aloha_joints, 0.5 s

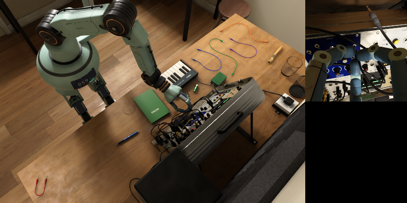R joints -30 55 109 21 -59 -60, 585 282 101, 90 20 -38, 5 83 56, 4, tips 0 -9 144, 9 4 133, -10 4 133. Torso joints 292. Base. Camera 880 -187 1099, -39 31 -87, 66 75 -3
[-0.527, 0.954, 1.906, 0.359, -1.030, -1.053, 0.03, 0.000, -0.009, 0.144, 0.009, 0.004, 0.133, -0.010, 0.004, 0.133, 0.292, 0.000, 0.000, 0.000]

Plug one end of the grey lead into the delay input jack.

[-0.517, 0.960, 1.885, 0.342, -1.014, -1.055, 0.00, 0.000, -0.007, 0.143, 0.002, 0.002, 0.129, -0.003, 0.003, 0.129, 0.292, 0.000, 0.000, 0.000]
